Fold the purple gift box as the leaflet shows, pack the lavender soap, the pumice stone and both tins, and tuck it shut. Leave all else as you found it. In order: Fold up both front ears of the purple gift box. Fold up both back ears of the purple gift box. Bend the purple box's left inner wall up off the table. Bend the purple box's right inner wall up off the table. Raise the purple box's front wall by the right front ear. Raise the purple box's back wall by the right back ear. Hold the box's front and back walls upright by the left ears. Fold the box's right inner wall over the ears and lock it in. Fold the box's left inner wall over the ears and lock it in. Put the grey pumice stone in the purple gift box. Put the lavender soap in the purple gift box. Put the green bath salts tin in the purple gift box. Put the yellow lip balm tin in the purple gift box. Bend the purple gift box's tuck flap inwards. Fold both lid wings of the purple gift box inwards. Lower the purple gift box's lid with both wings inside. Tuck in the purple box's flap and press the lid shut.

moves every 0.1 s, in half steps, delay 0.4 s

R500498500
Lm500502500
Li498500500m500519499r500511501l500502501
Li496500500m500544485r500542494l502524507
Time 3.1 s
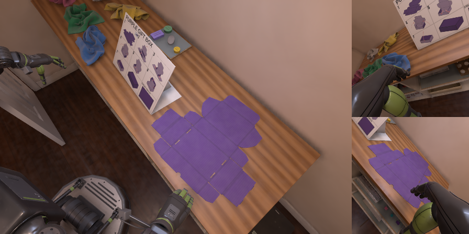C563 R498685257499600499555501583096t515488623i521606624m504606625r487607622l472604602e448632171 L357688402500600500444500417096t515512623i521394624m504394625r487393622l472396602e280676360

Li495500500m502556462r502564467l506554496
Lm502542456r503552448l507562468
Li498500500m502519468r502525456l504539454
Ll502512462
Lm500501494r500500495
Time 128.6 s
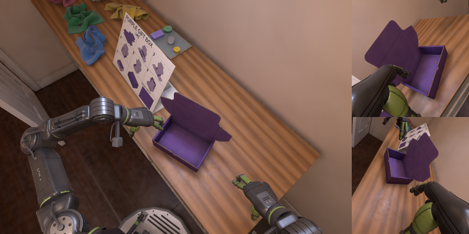C563 R557671263499600501466499594096t515488623i524605624m506606625r490540566l478539559e595643174 L473674324500600500405500470096t515512623i524395625m506394625r490460566l479461560e384659309

R499456498e500456500 L499456498e499456498
R499454498e500456500 L499454498e499456498
R499454498e500456500 L499454498e499456498
R499454498e500456500 L499454498e499456498
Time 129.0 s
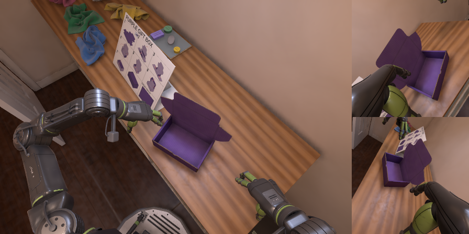C563 R557661263499600501466499594096t515488623i524605624m506606625r490540566l478539559e595634174 L473664324500600500405500470096t515512623i524395625m506394625r490460566l479461560e384650309

R499452498e500454500 L499450498e500454500
R499452498e500454500 L499452498e500454500
R500454496e500456500 L499456498e499456498
R498454496e500456500 L499454498e499456498
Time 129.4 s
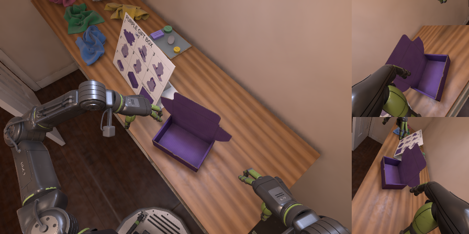C563 R557653263499600501466499594096t515488623i524605624m506606625r490540566l478539559e595627174 L473656324500600500405500470096t515512623i524395625m506394625r490460566l479461560e384642309

R499452498e500454500 L498452496e499454498
R499452498e500454500 L500452496e500454500
R499454498e500454500 L501454497e500456500
R499454498e500454500 L499454498e500456500
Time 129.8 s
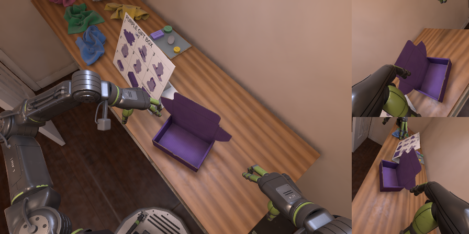C563 R557641263499600501466499594096t515488623i524605624m506606625r490540566l478539559e595614174 L473645325500600500405500470096t515512623i524395625m506394625r490460566l479461560e384630309

R499458498e500456500 L499456498e497456499
R498464496e501460497 L499464498e496458497
R500474496e501470497 L499474498e496470497
R501486497e500484500 L499484498e496484500
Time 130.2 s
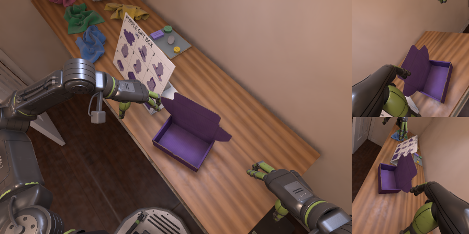C563 R557632263499600501466499594096t515488623i524605624m506606625r490540566l478539559e595604174 L474635324500600500405500470096t515512623i524395625m506394625r490460566l479461560e384620309

R499496498 Le500494500
hold
hold
hold
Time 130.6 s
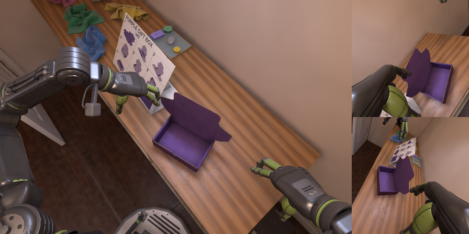C563 R557625263499600501466499594096t515488623i524605624m506606625r490540566l478539559e595598173 L474628325500600500405500470096t515512623i524395625m506394625r490460566l479461560e383613308

hold
hold
hold
hold
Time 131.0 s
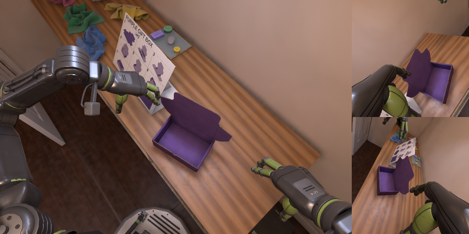C563 R557625263499600501466499594096t515488623i524605624m506606625r490540566l478539559e595598173 L473628325500600500405500470096t515512623i524395625m506394625r490460566l479461560e383613308

L498498496
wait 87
B500502499
B498505495
B497510490
B495516485
B494521481
B493526476
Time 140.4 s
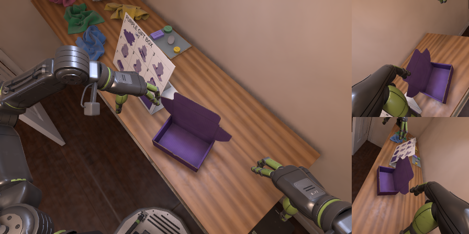C563 R557625263499600501466499594096t515488623i524605624m506606625r490540566l478539559e595597173 L473628324500600500405500470096t515512623i524395625m506394625r490460566l479461560e383613308

B492530472
B491535468
B490538464
B489542460
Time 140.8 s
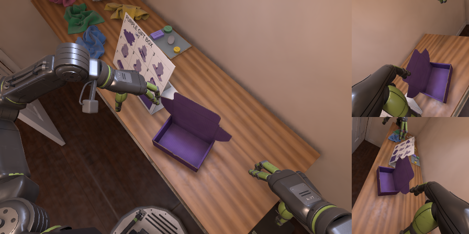C563 R554625261499600501470499596096t515488623i524605624m506606625r490540566l478539559e587597170 L473628326499600500403500474096t515512623i524395625m506394625r490460566l479461560e381613314

B488546457
L497498500 B487550453
B486554450
B485557447
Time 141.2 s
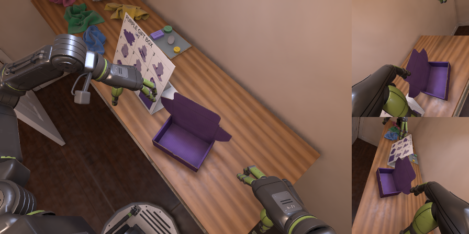C563 R543625257499600501481499598096t515488623i524605624m506606625r490540566l478539559e563597162 L470628331500600500401500485096t515512623i524395625m506394625r490460566l479461560e377613331

B485559445
B485562442
B485564440
B485565439
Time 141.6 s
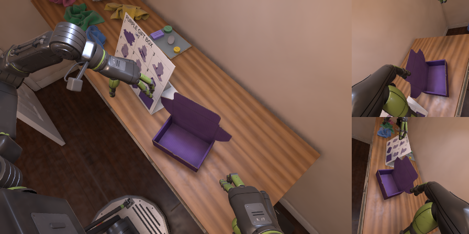C563 R531625254499600501494499600096t515488623i524605624m506606625r490540566l478539559e542597157 L467628336500600500400500498096t515512623i524395625m506394625r490460566l479461560e375613346

B484566438
B484567438
B484568436
B484569436
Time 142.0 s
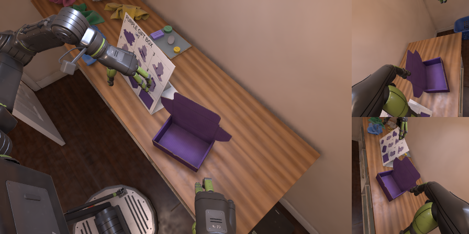C563 R513625252500600501511499599096t515488623i524605624m506606625r490540566l478539559e507598155 L464628344500600500401500515096t515512623i524395625m506394625r490460566l479461560e376613370

B483568436
B483567438
B484567438
B485565439
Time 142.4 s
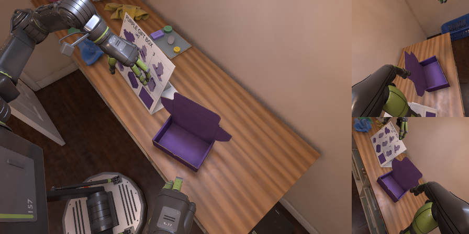C563 R491625254500600501532499595096t515488623i524605624m506606625r490540566l478539559e460598162 L464628354500600500407500536096t515512623i524395625m506394625r490460566l479461560e384613401

B485563441
B485561443
B485559445
B486556447
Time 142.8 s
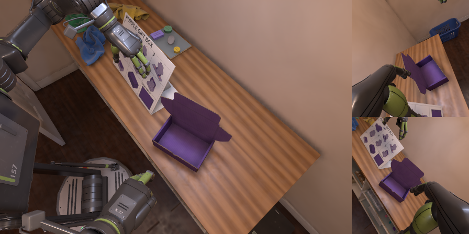C563 R473625260500600501549499587096t515488623i524605624m506606625r490540566l478539559e425598175 L464628364500600500415500553096t515512623i524395625m506394625r490460566l479461560e395613425

B486553450
R498498498 B487550454
B488546457
B489542460
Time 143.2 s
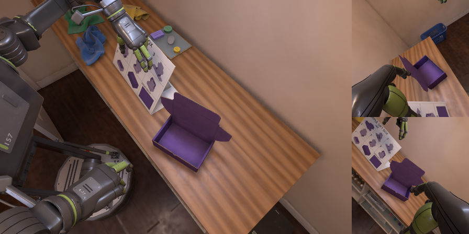C563 R459625267500600501562499578096t515488623i524605624m506606625r490540566l478539559e402598188 L467628371500600500424500565096t515512623i524395625m506394625r490460566l479461560e406613439

B490538464
B491534469
B492529473
B493524477
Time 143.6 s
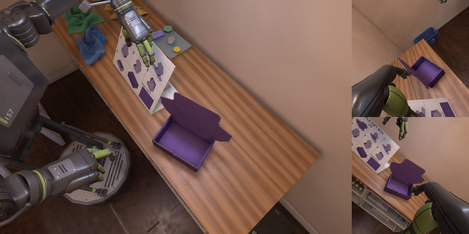C563 R446625277501600501574499567096t515488623i524605624m506606625r490540566l478539559e375597209 L470628378500600500436500577096t515512623i524395625m506394625r490460566l479461560e422613456

B495520481
B496515485
B497510490
hold
